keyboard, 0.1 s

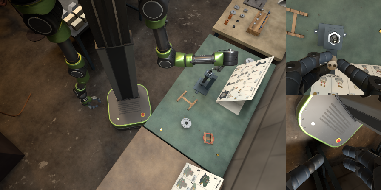R -424 1397 531, 52 84 13, 44 -40 81, 29, tips 0 -24 145, 12 23 147, -12 23 146. L 486 982 628, -3 99 11, 56 -8 82, 6, tips 0 13 145, 12 -10 146, -12 -10 147. Base. Camera 2042, -2 92 40, 100 2 0

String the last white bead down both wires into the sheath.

R> x1 L> a1 f1 w2 x6 thumb 0 1 1
